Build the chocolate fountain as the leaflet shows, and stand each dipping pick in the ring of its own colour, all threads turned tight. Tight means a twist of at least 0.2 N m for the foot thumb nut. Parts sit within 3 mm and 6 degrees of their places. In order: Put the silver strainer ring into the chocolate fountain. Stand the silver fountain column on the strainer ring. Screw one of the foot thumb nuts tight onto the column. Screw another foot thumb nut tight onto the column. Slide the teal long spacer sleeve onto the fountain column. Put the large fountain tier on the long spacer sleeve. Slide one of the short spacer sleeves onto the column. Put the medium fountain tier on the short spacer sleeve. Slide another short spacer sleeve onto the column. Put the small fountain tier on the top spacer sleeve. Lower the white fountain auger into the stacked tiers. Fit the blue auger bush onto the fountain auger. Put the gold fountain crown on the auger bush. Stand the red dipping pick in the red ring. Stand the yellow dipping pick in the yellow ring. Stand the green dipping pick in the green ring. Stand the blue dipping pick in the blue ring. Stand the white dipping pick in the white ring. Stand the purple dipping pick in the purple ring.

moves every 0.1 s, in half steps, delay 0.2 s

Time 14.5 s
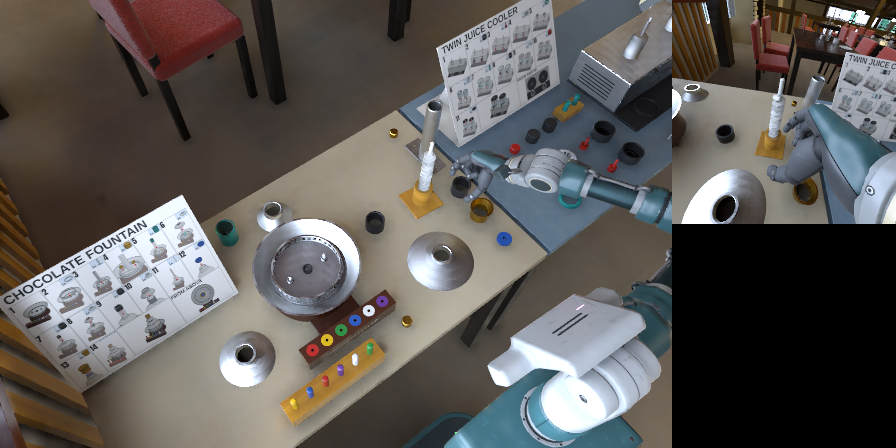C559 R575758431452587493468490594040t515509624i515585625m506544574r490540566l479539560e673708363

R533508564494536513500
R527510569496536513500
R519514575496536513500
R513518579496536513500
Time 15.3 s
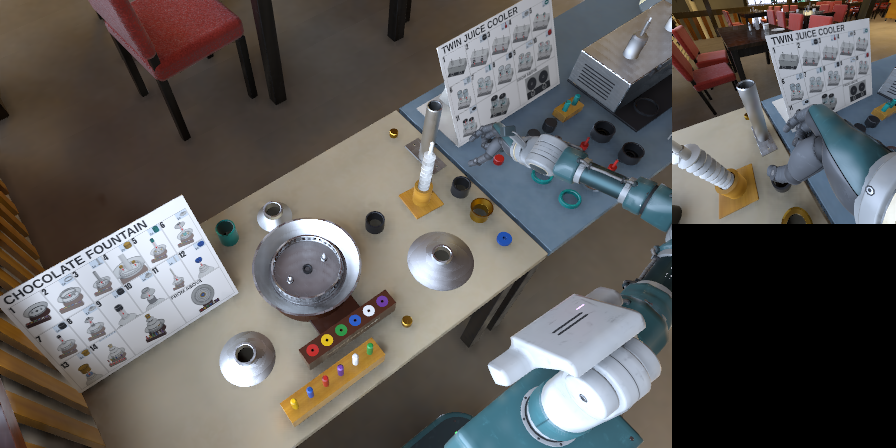C559 R586763461437577514520498598040t515509624i515585625m506544574r490540566l479539560e667713369

R461530547501522509500e443542535
R467518526503514505500
R481510509
hold
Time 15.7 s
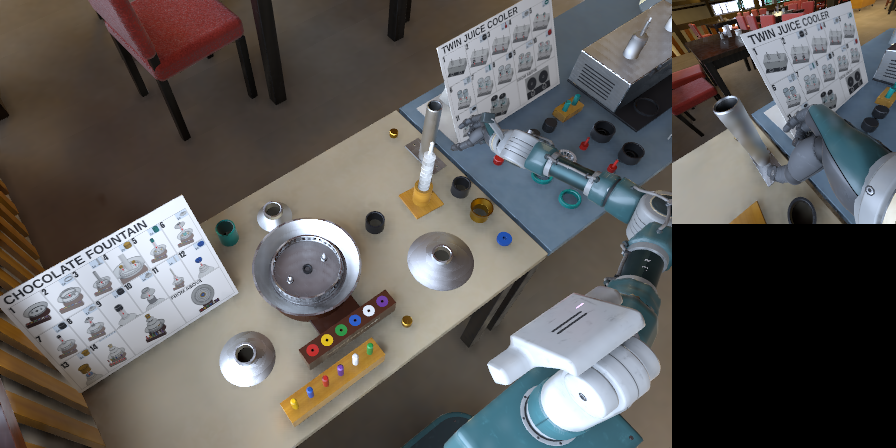C559 R579770477435571527538501592040t515509624i515585625m506544574r490540566l479539560e655722378

R499498498500502500500
hold
hold
R489504503
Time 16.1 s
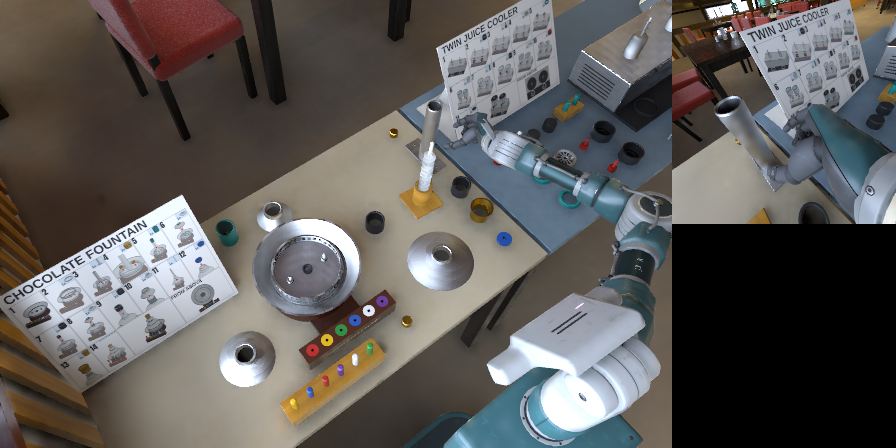C559 R577771478435570529542501591040t515509624i515585625m506544574r490540566l479539560e652724379

R476510509
R466516517
R461520519502498499500
R459522519
